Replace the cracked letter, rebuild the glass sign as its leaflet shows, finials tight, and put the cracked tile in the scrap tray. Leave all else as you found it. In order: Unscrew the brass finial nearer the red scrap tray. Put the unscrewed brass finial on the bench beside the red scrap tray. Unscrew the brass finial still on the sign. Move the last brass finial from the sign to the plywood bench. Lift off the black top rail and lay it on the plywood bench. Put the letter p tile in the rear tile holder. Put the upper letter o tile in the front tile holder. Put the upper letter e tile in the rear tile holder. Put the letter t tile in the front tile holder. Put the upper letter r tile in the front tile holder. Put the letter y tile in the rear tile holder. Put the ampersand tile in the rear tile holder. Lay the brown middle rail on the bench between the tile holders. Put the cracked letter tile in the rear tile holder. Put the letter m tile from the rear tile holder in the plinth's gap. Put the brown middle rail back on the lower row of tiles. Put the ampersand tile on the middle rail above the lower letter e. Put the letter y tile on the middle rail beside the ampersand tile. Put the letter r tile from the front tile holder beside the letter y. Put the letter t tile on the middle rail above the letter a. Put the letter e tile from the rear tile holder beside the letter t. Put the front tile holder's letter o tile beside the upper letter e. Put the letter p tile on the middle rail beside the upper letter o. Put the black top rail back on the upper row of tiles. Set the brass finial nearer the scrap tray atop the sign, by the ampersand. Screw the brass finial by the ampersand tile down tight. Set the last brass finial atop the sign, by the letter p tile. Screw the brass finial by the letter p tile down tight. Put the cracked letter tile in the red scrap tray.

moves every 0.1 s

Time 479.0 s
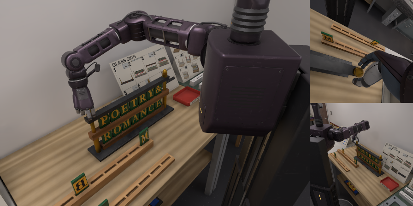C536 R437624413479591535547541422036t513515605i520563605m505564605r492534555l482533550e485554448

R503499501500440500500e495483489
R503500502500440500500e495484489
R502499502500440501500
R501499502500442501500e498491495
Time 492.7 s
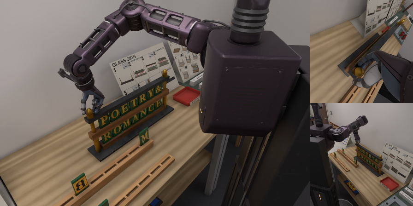C536 R437624413477591466550541576038t512514604i520565605m505565605r492534552l482533547e483544444

R499499499500472500500l500500503
R498500499500455500500r500500503l500500502
R498500500500446500500e505498507
R498499499500445500500l500500501
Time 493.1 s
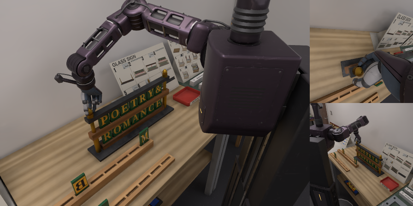C536 R436624414502591459496541591038t512514604i520564605m505564605r492533555l482533549e484544446

R498499498500445500500l500500501
R498499497500446500500e506502509
R498499497500446500500
R499499497500445500500e507510512
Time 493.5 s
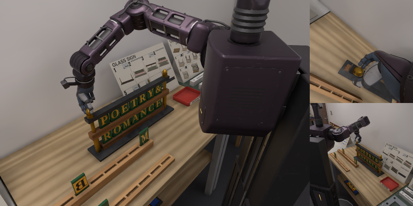C536 R436624413530591472434541563038t512514604i520564605m505564605r492533556l482533550e486545449

R500500497500445500500
R500500497500446502500
R501501496500445506500
R502502495500446510500e511506514
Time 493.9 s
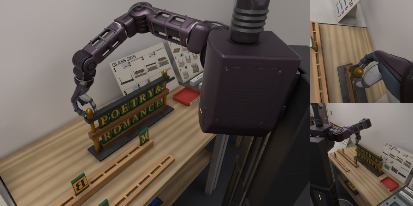C536 R436624413537593500407537498038t512514604i520564605m505564605r492533556l482533550e489549454

R504503496498445512500e513508516
R504503498496445512500e515510517
R504503499494447510500
R503503499492449509500
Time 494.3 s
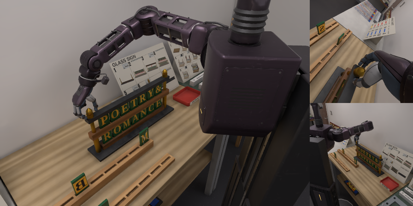C536 R437626413516598514430521431038t512514604i520564605m505564605r492533556l482533550e494553460

R502502499491450507500e505524506
R502503500491451506500
R501503500490449504500
R501504500489449502500
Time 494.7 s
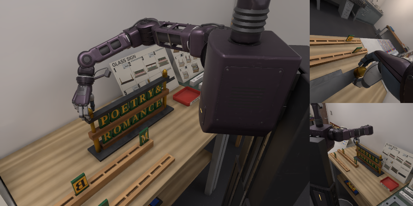C536 R436627413501600506491506401038t512514604i520564605m505564605r492533556l482533550e494564460

R501502499491465501500e487514484
R501500498496484501500
hold
R502499499
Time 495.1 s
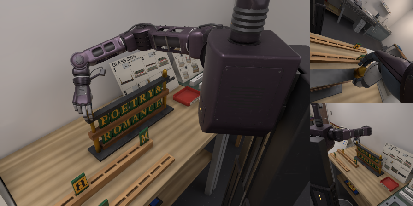C536 R436628413500600500514500401038t512514604i520564605m505564605r492533556l482533550e491567456

hold
hold
hold
R500500499
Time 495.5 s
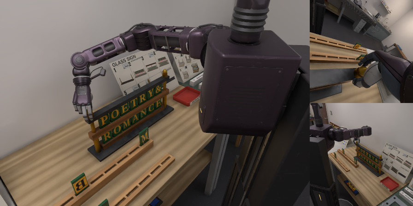C536 R436628413500600500514500401038t512514604i520564605m505564605r492533556l482533550e491567456

R500500499
hold
hold
Rt500505500i500495500m500495500
hold
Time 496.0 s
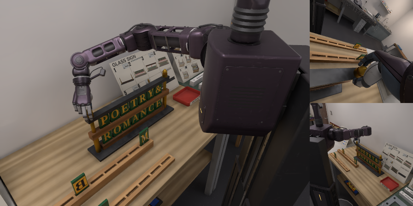C536 R436628413500600500514500401033t512516604i520562605m505562605r492533556l482533550e491567455

Rt500505500m500495500
Rt500504500i500496500m500495500
Rt500504500i500496500m500495500
Rt500504500i500496500m500495500
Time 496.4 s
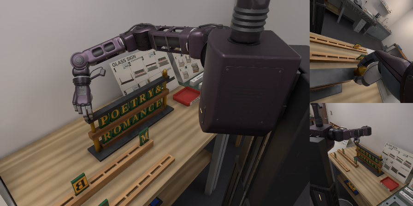C536 R436628413500600500514500401023t513521605i520557605m505556605r492533556l482533550e491567455

Rt500504500i500496500m500495500
Rt500499500i500496500m500500499
Ri500497500m500500499
Rt501512497i499496499m500494498r500500499l500500499
Rt502524492i498490496m500488495r500500498l501500498
Rt502524492m500488496r500500497
Ri498489496m499488495l501500498
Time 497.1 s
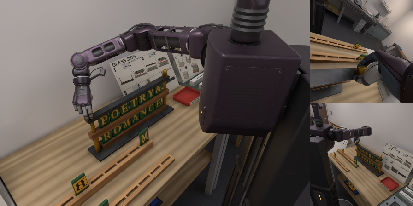C536 R436628413500600500514500401018t513523604i520554605m506554605r492533553l483533548e491567455

Rr500500498l500500498
Rr500500498l500500498
Ri499490497r500500498l500500498
hold
Rm500488495r500500498l500501498
R501498498
hold
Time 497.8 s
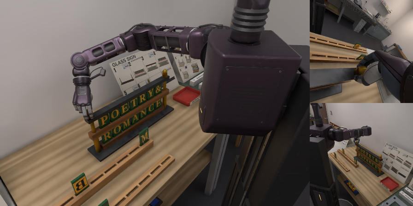C536 R436628413500600500514500401018t513523604i520553605m505554605r492533550l482534545e491567455

Rt501522492r500501498l500501499
R501499499500501500500
R501499499500510500500
R501499499500521500500
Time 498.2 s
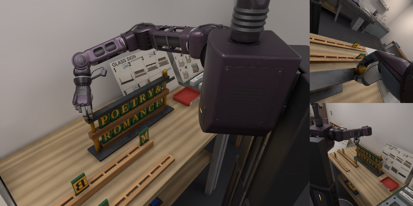C536 R436628413500600500505500400018t513523604i520553605m505554605r492534548l482535544e492567456

R501498499500528500500r499501499l500501499
R501498499500530500500e515491516
R501499499500530500500t502524491m500487494
R501499499500529500500t502525491i498489496m500486494r500501499
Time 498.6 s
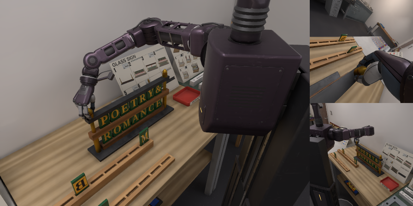C536 R436628413500600501464501407018t512523604i520553605m506555605r491535547l482536543e498564463

R501499499500529500500
R501499499500529500500t503525491r500501500e505481506
R501499499500530500500t504526490m498485493
R501499499500530500500
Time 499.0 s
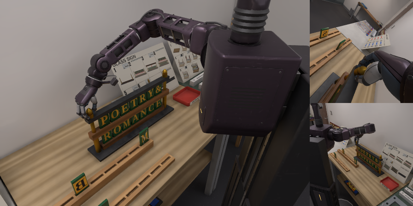C536 R436628413500600501430501429018t511523604i520553605m505555605r492536547l482536543e500557465

R501499499500530499500t505528489i498488496m499484493
R501499499500529499500t505529488m500483492
R501499500500530500500t507530487i497487495m499482491
R501499500500530501500m498481491
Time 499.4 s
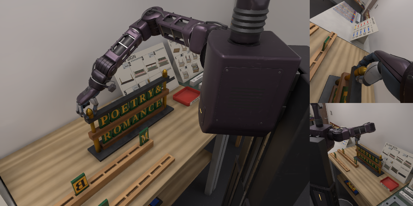C536 R436628413501600500407501462017t507524604i521552605m505555605r492536547l482536543e500555465

R501499500500531501500t510530487i497489496
R500498500500530500500
R501498500500520500500t513530487i497488495m497480490
hold
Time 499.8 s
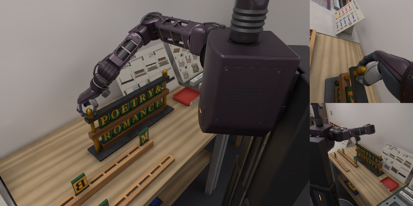C536 R436628413500600499400500494017t507524604i521553605m510555605r492536547l482536543e499560465

hold
Rt515530487i497486495m494480490
hold
Rt509518495i498492498m496487495
Rt500502500i499499500m500499500
Rt499498500i500502500m501502500
Rt500496500i500504500m501504500
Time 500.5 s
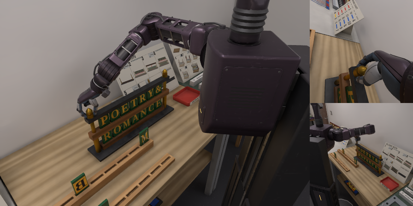C536 R436628413500600500400500495021t506523604i522555605m510557606r492536547l482536543e499560465

Rt502491499i500509499m500508499r500500501l500500501
Rt504485500i500517499m498515499r500499504l500499502
Rt504488500i500513500r500499503l501498505
Rt504493501i499507501m496506500r500498505l500499503
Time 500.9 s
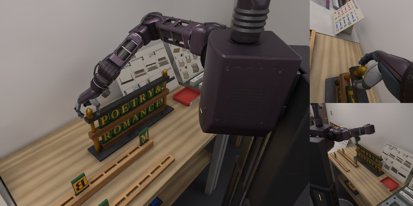C536 R436628413500600500400500495049t510509604i522570605m509571605r492535550l482534546e499560464

Rr500500503l500499504
Rm497498500r500501503l500499503
Rt501501500i499499500r500500502
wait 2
Rr500500501
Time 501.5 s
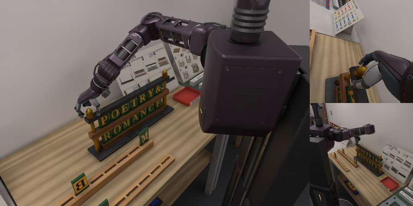C536 R436628413500600500400500495048t512509604i520570606m505570605r492534554l482533550e499560464

R501494499r500500501
R501482499
R501475499e503483502
R501476499e503484502
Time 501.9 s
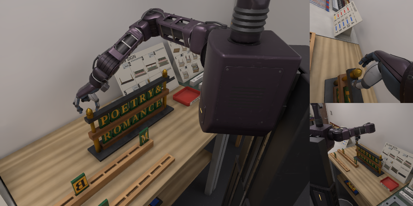C536 R436621413500600500400500495048t512509604i520570606m505570605r492534555l482533550e500556465

R501483499
hold
R500497499
hold
